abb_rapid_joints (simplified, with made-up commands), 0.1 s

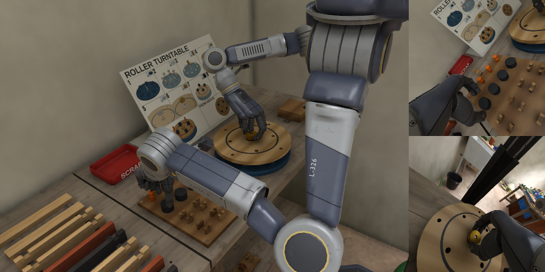R joints -2 63 -74 52 90 -107 -123, 407 17 873, 0 -1 -100, -100 3 0, 25, tips 15 28 123, 23 68 125, 6 69 124, -10 40 61, -21 40 55. L joints 99 37 -85 100 56 -69 -31, 424 350 859, 0 0 -100, -92 38 0, 42, tips 15 -19 125, 24 -75 125, 7 -76 125, -10 -40 66, -21 -39 60. Torso joints 614. Base. Camera -106 714 1413, 61 -59 -53, -74 -67 -9
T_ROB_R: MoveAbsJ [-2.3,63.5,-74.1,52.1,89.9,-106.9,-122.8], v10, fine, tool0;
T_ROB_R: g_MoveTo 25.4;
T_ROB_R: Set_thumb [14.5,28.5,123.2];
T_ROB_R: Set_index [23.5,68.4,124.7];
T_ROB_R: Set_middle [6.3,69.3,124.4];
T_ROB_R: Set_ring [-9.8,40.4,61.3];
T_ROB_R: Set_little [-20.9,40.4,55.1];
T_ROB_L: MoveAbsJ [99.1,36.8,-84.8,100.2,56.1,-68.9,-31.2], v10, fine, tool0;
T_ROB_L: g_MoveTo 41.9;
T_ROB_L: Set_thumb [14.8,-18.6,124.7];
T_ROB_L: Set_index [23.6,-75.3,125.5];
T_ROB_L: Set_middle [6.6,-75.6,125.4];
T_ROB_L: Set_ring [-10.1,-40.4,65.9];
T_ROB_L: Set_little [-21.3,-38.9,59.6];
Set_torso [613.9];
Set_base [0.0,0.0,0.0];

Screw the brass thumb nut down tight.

T_ROB_R: MoveAbsJ [8.0,57.9,-71.3,62.7,89.3,-96.5,-99.2], v500, fine, tool0;
T_ROB_R: g_MoveTo 9.9;
T_ROB_R: Set_thumb [17.5,52.5,115.2];
T_ROB_R: Set_index [22.5,56.4,121.7];
T_ROB_R: Set_middle [5.3,55.3,120.4];
T_ROB_R: Set_ring [-9.9,40.3,59.1];
T_ROB_R: Set_little [-21.1,40.9,53.9];
T_ROB_L: MoveAbsJ [99.1,36.8,-84.8,100.1,56.1,-68.8,-31.3], v10, fine, tool0;
T_ROB_L: Set_thumb [14.9,-18.4,124.7];
T_ROB_L: Set_index [23.6,-75.4,125.5];
T_ROB_L: Set_middle [6.6,-75.7,125.4];
T_ROB_L: Set_ring [-10.2,-40.7,65.2];
T_ROB_L: Set_little [-21.4,-39.4,59.1];
Set_base [0.1,0.0,0.0];
